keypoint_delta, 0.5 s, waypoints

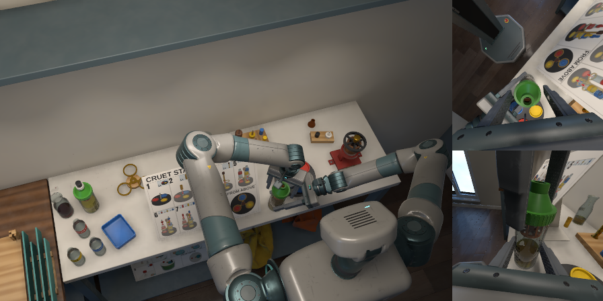R 264 1626 692, -88 45 -12, -14 0 99, 60. L 272 1525 693, 0 100 0, -92 0 39, 84. Base. Camera 1678, 4 87 49, 100 -4 0

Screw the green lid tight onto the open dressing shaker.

R500500500499499510502499490 L499500500524500386479499615 B500500500
